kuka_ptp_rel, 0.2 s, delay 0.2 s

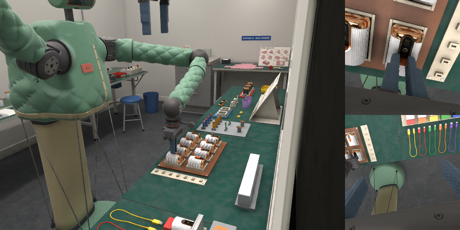R joints -19 132 31 105 129 -85 32, 676 -401 615, 0 0 -100, 0 -100 0, 110. L joints 83 23 -108 114 -105 74 -91, 588 -58 74, 0 0 -100, -8 -100 0, 11. Torso joints 738. Camera 958 -1064 624, -33 89 -33, 94 34 -3

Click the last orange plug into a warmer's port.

L: PTP_REL {A1 -0.01, A2 -0.01, A3 -0.01, A4 -0.06, A5 0.01, A6 -0.02, A7 -0.05}
L: GRIP(22.0)
